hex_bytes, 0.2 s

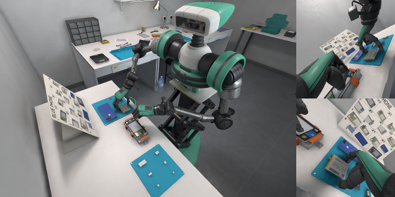R -170 707 736, 0 100 0, -80 0 -60, 70, tips 15 4 124, 24 90 125, 6 89 125, -10 40 66, -21 39 60. L -68 664 596, -58 82 3, 81 58 -5, 0, tips 21 -44 80, 17 -47 124, 6 -44 74, -10 -40 66, -23 -39 60. Base. Camera 1527, 1 66 76, 100 -2 0

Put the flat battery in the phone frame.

80080080080080080051D8008328008007DC8008007DC800800800800800800800800800800800800800FFF8008008008008008008008008008008008008008008007FC801801
